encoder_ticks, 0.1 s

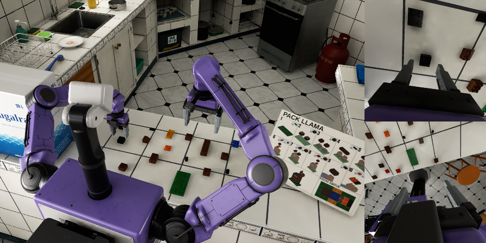R joints 154 46 70 98 15 -145 111, 373 -201 416, 0 0 -100, 0 -100 0, 94. L joints 126 31 32 86 108 71 13, 568 262 57, 0 0 -100, 6 -100 0, 58. Torso joints 783. Base. Camera -381 -397 1084, 72 25 -65, 34 -94 2
3800,2568,2845,3164,2218,401,3312,94,3476,2403,2410,3026,3280,2852,2192,58,783,0,0,2048

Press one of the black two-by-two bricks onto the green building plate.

3800,2568,2845,3164,2218,401,3313,94,3476,2404,2409,3026,3280,2852,2191,58,783,0,0,2048
